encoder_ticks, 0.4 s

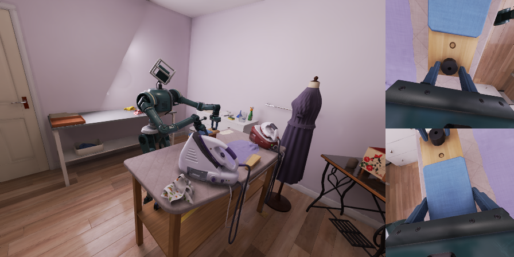R joints 53 16 -61 95 -121 70 -6, 485 72 991, 21 57 -80, 94 -35 -1, 100. L joints 67 36 -60 82 69 -102 104, 540 225 1014, 1 0 -100, -90 43 -1, 46. Torso joints 478. Base. Camera 1001 -1266 1536, -40 85 -34, 89 45 8
2653,2233,1357,3126,669,2844,1984,100,2814,2452,1370,2979,2828,883,3226,46,478,0,0,2048

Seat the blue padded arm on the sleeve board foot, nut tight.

2652,2235,1360,3127,674,2842,1984,90,2787,2435,1417,2975,2792,855,3749,46,479,0,0,2048
